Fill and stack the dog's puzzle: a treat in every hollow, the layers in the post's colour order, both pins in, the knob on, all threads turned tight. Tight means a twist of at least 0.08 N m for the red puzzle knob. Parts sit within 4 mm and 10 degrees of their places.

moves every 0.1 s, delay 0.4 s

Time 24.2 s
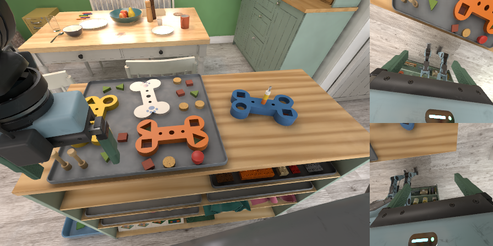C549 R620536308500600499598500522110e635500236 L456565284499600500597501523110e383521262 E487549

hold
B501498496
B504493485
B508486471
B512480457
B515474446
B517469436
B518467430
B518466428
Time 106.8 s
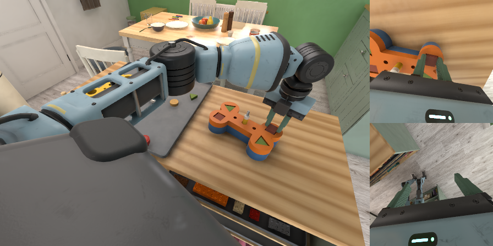C546 R614562216500600500570500428110e589489145 L570601344500600501572501430027e494547338 E546546

hold
L500493500
L500485500500499500503
L498471501
L494460503499498500500e495478503
L486455507
L476458511500498500503
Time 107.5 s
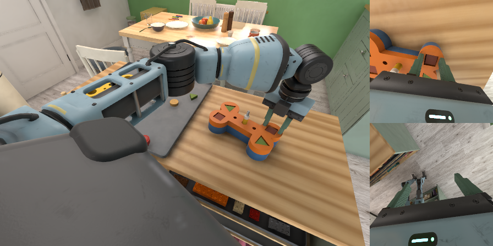C546 R614562216500600500570500428110e589489145 L570601344500600501572501430038e494547338 E546546

L465471517500497500500
L456487522500497500500
L452500524e453500518
L451506524500498500505
L451508523500497501500
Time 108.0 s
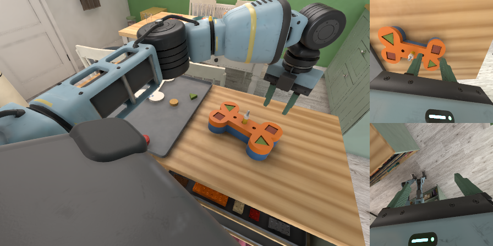C546 R613562215500600500570500428110e589489145 L564580347500600500574500433044e488537341 E546546

L450510524499497501500
L451508525499497500500
L451508525500498500504
L452508523500498500500e457503500
L451509524500497501500e456501497
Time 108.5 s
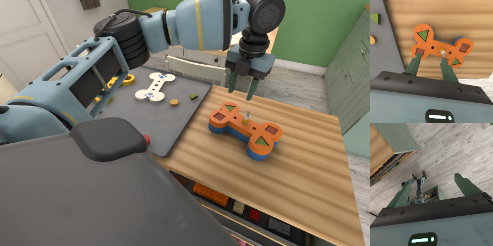C546 R614562216500600500570500428110e590489145 L539580359500600501577500436049e464538350 E546546

L451508524500497500500
L452508524500498500504
L451508524500498500500
L451509524500497501500
L452508524
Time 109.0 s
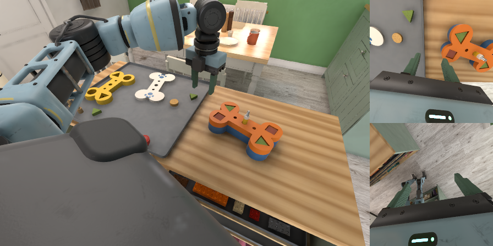C546 R613562215500600500570500428110e589489145 L512584372500600500580500440053e439540351 E546546

L452508524500498500504
L451508524501497500500
L450508524501497500500
L450508525500497500500
L451508525500497500505
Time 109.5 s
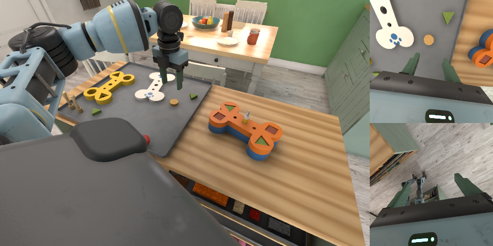C546 R613562215500600500570500428110e589489145 L485589385500600500583500444057e419543346 E546546

L451509524500498501500
L451508524500498501500
L451508525501497500500
L450508525501497500504
L451509524
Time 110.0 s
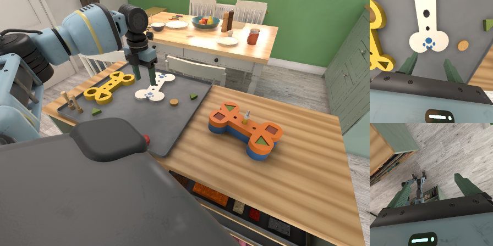C546 R613562215500600500570500428110e589489145 L458593398501600500586499448066e407545341 E546546

L452509523500498501500e505498504
L455511522501497501500
L461511520501497500500
L474513513
L487511507
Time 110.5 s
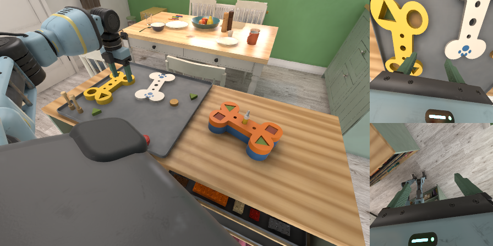C546 R613562215500600500570500428110e589489145 L431597411500600500588499452070e404546339 E546546

L496507504
hold
hold
hold
L501504497500499501500
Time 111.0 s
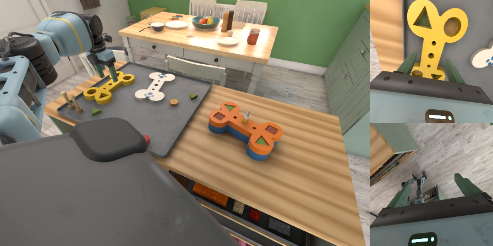C546 R613561215500600500570500428110e589489145 L414604419501600500589499455070e410546342 E546546

L501509495499498501500
L500516496499498500500
L500520498
L500517499500499500500
L501511500
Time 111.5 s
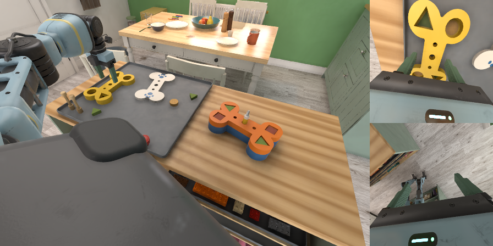C546 R613562215500600500570500428110e589489145 L414605419500600500589500455070e410547342 E546546

L500505500
hold
hold
L500500500500500500476
hold
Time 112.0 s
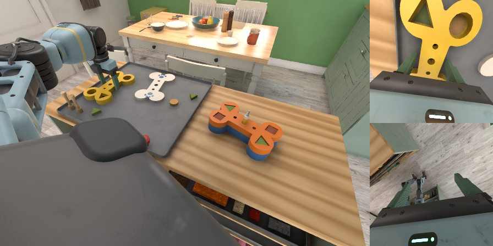C546 R613562215500600500570500428110e589489145 L414613418500600499590500457070e410549342 E546546

hold
hold
L501499500
L502494499
L505488497500499500500
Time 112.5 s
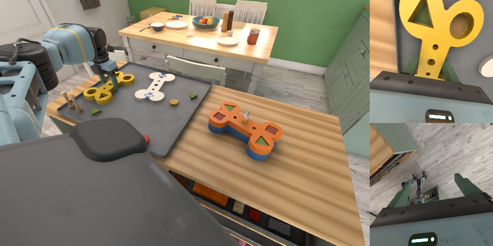C546 R613562215500600500570500428110e589489145 L414613418500600499590500457053e409549342 E546546

L517483491500495500490
L532481484500491500500
L542483479500489500500
L547486476499488499500
L549487475499487499500
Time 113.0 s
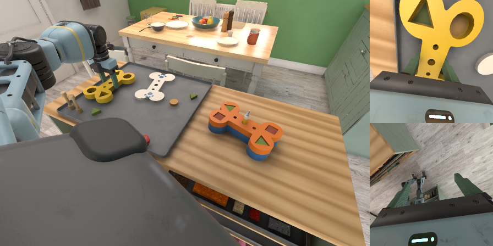C546 R613561215500600500570500428110e589489145 L415610417500600499591500459054e408548341 E546546

L549488475499487499500
L549489476500488499500
L550489475500488500500e508496506
L550489475499487500500
L549488476499487499500
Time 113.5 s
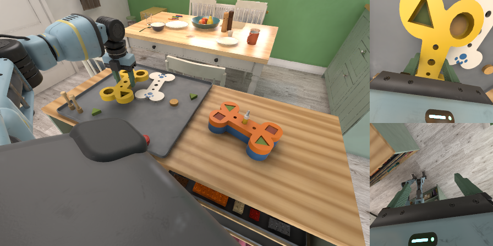C546 R613562215500600500570500428110e589489145 L439602405499600500598500480054e403546338 E546546

L549489475499487499500
L549489475500487500500
L548489476500488500500
L549489476500488500500
L549488475500487500500e529494511
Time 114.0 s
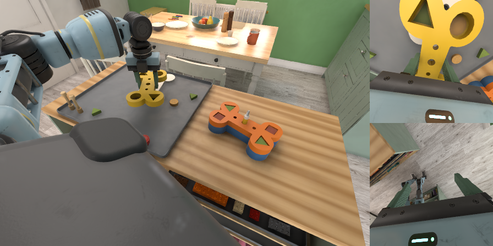C546 R613562215500600500570500428110e589489145 L466596392500600500600500504054e408545341 E546546

L549488475500487500500
L548488476500488499500
L549489475499487499500
L548489475499487500500
L548489476500487500500e543493505
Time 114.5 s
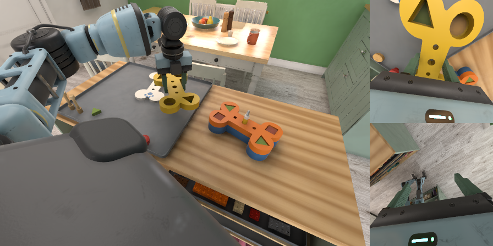C546 R613562215500600500570500428110e589489145 L493590379499600500596501528054e421544347 E546546

L549488475500488500500e543489502
L549488475500488500500
L548489476500488500500
L548492476500487500500
L544498478500488500500
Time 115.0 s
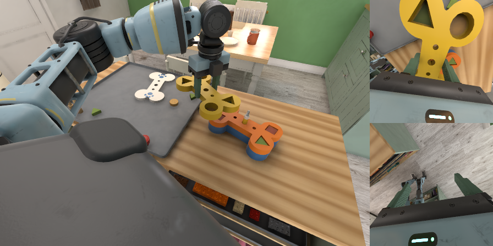C546 R613561215500600500570500428110e589489145 L517585367500600500588501548054e443541351 E546546

L539505480500490499500
L524510488500493499500
L510511495500496500500
L502508499500498500500
hold
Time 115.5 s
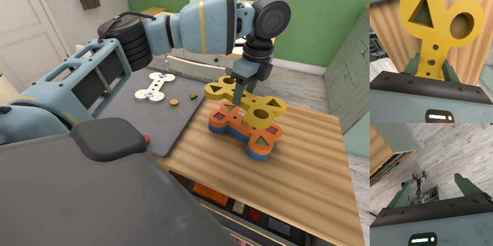C546 R613562215500600500570500428110e589489145 L545581353499600499573501568054e468538349 E546546

hold
hold
L500505500
L499511500e499501501
L499516500501500500500
L500518500
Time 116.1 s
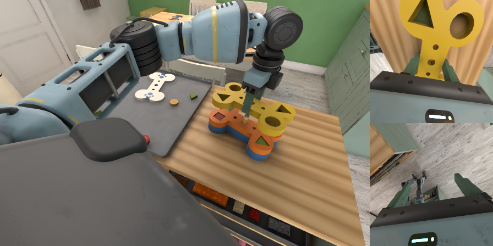C546 R613562215500600500570500428110e589489145 L550585350500600500569501572054e474540348 E546546

L500520500
L500520500
L500517500
L500513500
L500507500
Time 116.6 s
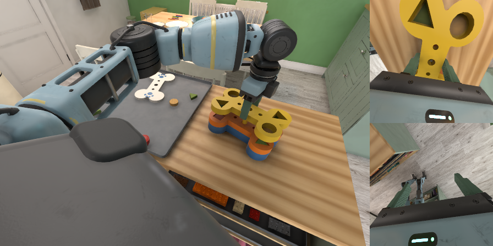C546 R613561215500600500570500428110e589489145 L549592350500600501569500572054e473542348 E546546

hold
hold
L499500500
hold
L499502500
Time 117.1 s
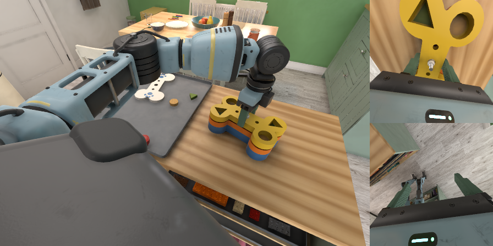C546 R613561215500600500570500428110e589489145 L549599350500600501569500572054e473546348 E546546

L500504499500500500514
hold
hold
hold
hold
hold
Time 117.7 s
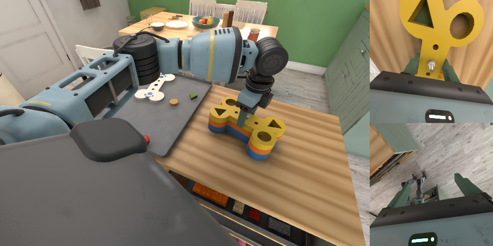C546 R613561215500600500570500428110e589489145 L549600350500600500569500572060e473547348 E546546

L500494500
L499487501500501500500
L497476505500503500500
L492469510500506500496
L482475522500509500500e484486504
L473486534500511500496e476491505
L468497541500512500500e475498506
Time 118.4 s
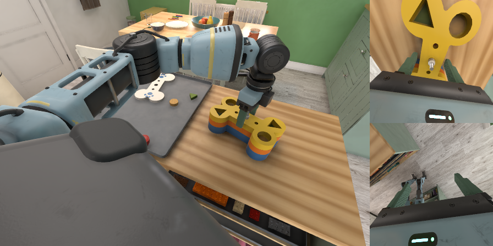C546 R613561215500600500570500428110e589489145 L549598350500600501570500572068e472546348 E546546

L468504541500513500497e475502505
L468507540500513500500e477504504
L469505541501513500496e479502502
L468507540501513500500e482503502
L468509540500513500497e484503501
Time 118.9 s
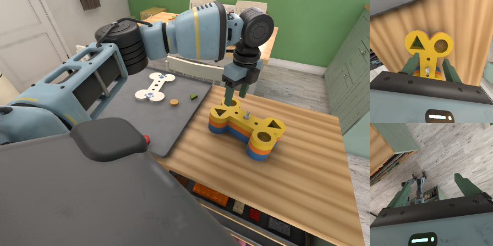C546 R614562215500600500570500428110e589489145 L538588364500600500581500559060e463541350 E546546

L468513540500513500500
L472517536501513500500
L478525529501512500500
L485529520500510500500
L491525510500507501500
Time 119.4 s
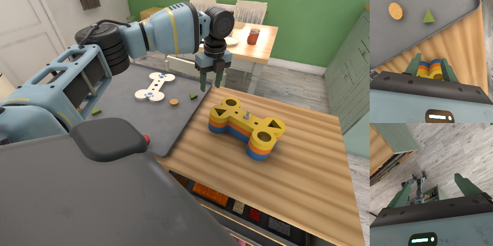C546 R613562215500600500570500428110e589489145 L521592386500600500593500537050e452543352 E546546

L497516503501504500497
L500508500501502500497
hold
hold
hold
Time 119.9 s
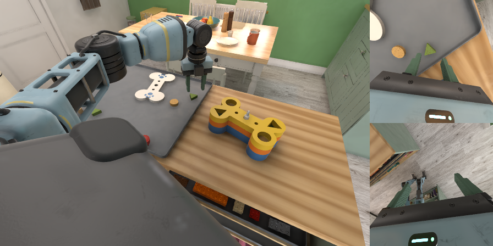C546 R613562215500600500570500428110e589489145 L510604399500600500598500518050e450548351 E546546

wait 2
L499502502
L498505503499499500500
L498511503
L498514503
L499512502
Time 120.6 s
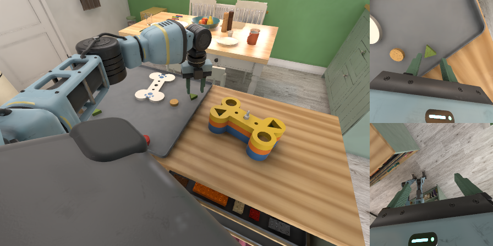C546 R614562215500600500570500428110e589489145 L510606399500600501599500517047e450549352 E546546

L500507500
L500504500
L500501500
hold
L500500500500500500482
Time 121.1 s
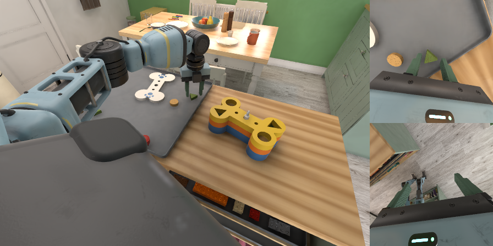C546 R614562215500600500570500428110e589489145 L509612401500600500598500518047e451552351 E546546

L500500500
hold
hold
L500499500
L500494499500500500497
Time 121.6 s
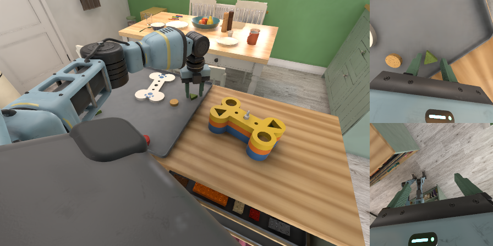C546 R614562215500600500570500428110e589489145 L509613401500600500598500517043e451552351 E546546

L501487498
L505478490500499500500e495487501
L510472480500498500500
L515471469500497500500
L520473461500497500500
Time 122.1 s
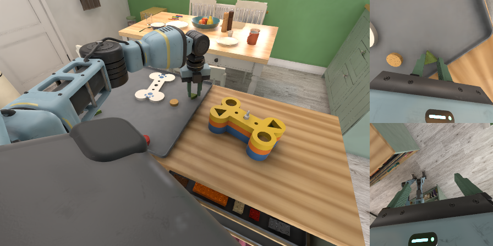C546 R614562215500600500570500428110e589489145 L509611401500600500598500517030e451552351 E546546

L521477458500497500500
L522479457500497500500
L522481456499497500500e509491500
L522483456499497500500e510490499
L520489459
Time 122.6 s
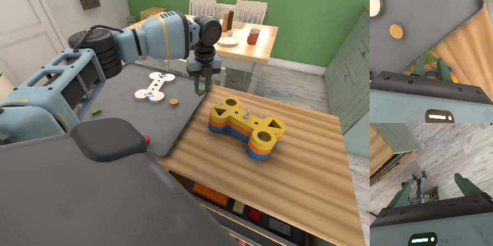C546 R613561215500600500570500428110e589489145 L517596386500600501598500522030e448545352 E546546

L518498464500498500500
L511507477
L505510490499499500500
L501508497
hold
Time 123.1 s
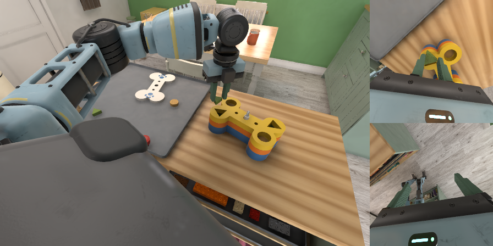C546 R614562216500600500570500428110e589489145 L528589363500600501596500526030e452542352 E546546

hold
L500503501
L500506502
L500508501
L500508500
L500507500
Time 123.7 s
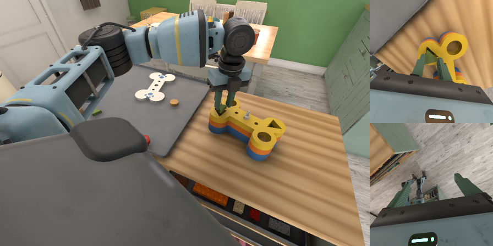C546 R614562216500600500570500428110e589489145 L530592359500600500596500528030e454543351 E546546

L500506500500500500512
hold
hold
hold
hold
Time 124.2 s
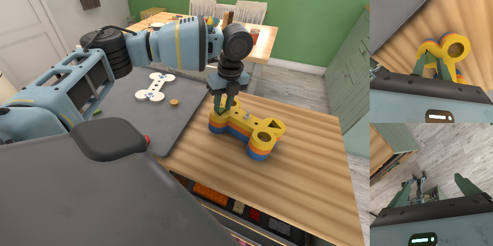C546 R614562216500600500570500428110e589489145 L530595359500600500596500528030e454545351 E546546

hold
L499495502
L495490504500502500500
L484491512500506500500
L472495521500510500504
L462500528500512500500e467498500
L459505531500513500500e464499498
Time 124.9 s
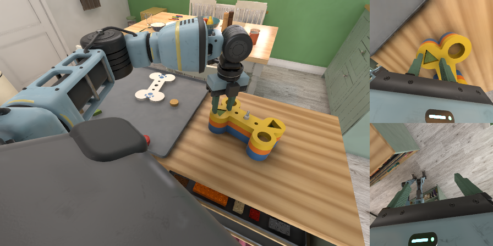C546 R614562216500600500570500428110e589489145 L530596359500600500596500528042e454545351 E546546

L458507531500514500500e467501497
L458508532501514500505
L459510531501514500500
L459511530500514500500
L464516527500513500500
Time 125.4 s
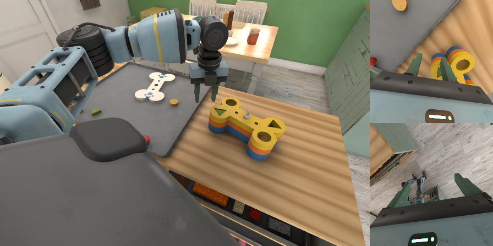C546 R613562215500600500570500428110e589489145 L515594370500600500599500510046e441544351 E546546

L472521521500511500500
L483519513500508501500
L493514506501505500500
L499508501501502500500
hold
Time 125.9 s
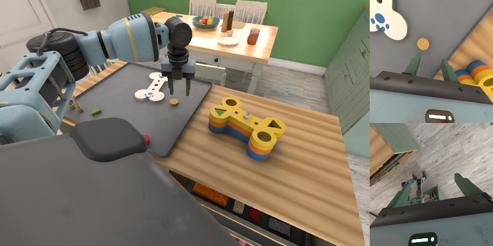C546 R613562215500600500570500428110e589489145 L493600387500600500599500484051e426546348 E546546

hold
hold
L499506500
L499513501
L499515501
